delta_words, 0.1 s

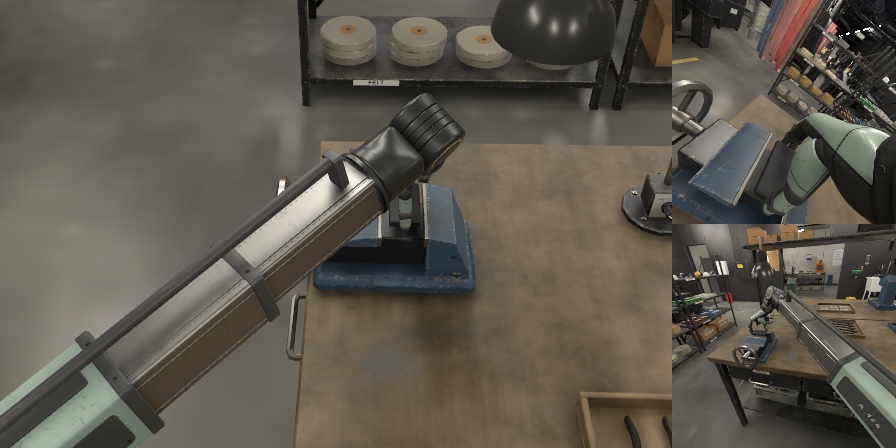R 89 821 930, 0 100 0, 4 0 100, 79, tips 15 0 125, 23 94 126, 6 94 125, -10 43 55. Camera 1796, -1 68 73, 100 1 0

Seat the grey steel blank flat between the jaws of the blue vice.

R right 1 down 16 near 1 close 15t501531499i499486501m500483499r500500500
